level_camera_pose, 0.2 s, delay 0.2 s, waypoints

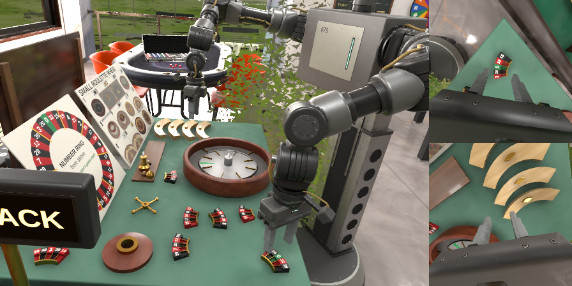R -54 439 1125, 0 100 0, 30 0 95, 41. L 176 495 511, 0 100 0, -86 0 -50, 49. Base. Camera 557, 3 45 89, 100 -6 0
R486610531500600500530500595041 L544624378500600500414500450049 B500500500

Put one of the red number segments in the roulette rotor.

R486610531500600500528500596041 L544630377
